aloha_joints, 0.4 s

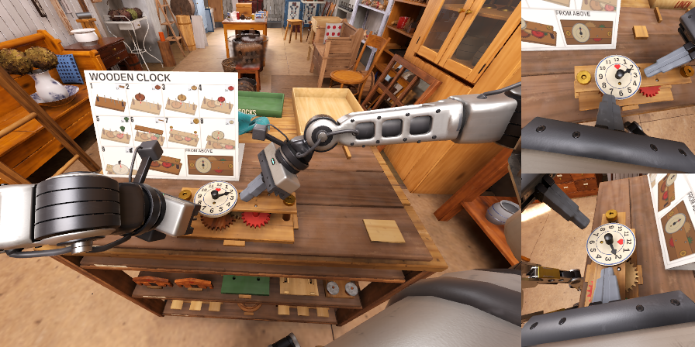R joints 86 64 -103 121 -77 37 147, 389 -112 112, 15 68 -71, 98 -21 0, 0. L joints 86 35 -96 131 -129 66 -119, 382 6 131, 43 -40 -81, -68 -73 0, 0. Torso joints 430. Base. Head -23 45. Camera 115 -31 466, 65 -27 -71, -39 -92 0
[1.492, 0.612, -1.669, 2.283, -2.253, 1.156, -2.085, 0.00, 1.503, 1.124, -1.794, 2.119, -1.341, 0.639, 2.560, 0.00, 0.430, 0.000, 0.000, 0.000, -0.397, 0.785]

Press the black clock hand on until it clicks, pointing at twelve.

[1.281, 0.839, -1.729, 2.399, -2.738, 0.870, -2.083, 0.00, 1.512, 1.127, -1.804, 2.159, -1.386, 0.633, 2.620, 0.00, 0.430, 0.000, 0.000, 0.000, -0.394, 0.785]
